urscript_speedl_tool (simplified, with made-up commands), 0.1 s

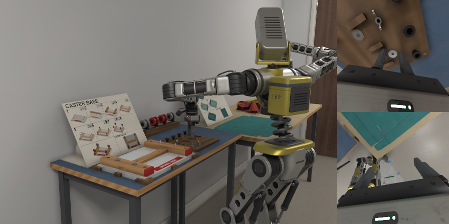R 693 188 1976, 0 100 0, 84 0 54, 110. L 130 482 1781, 0 100 0, -27 0 96, 36. Base. Camera 506, 0 19 98, 100 0 0

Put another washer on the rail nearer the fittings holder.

right: speedl(in_tool([0.000, 0.000, 0.000, 0.00, 0.00, 0.00]), a=5)
right: rq_move(0)
left: speedl(in_tool([0.000, 0.000, 0.000, 0.00, 0.00, 0.00]), a=5)
left: rq_move(255)
set_base([0.000, 0.000, 0.00])
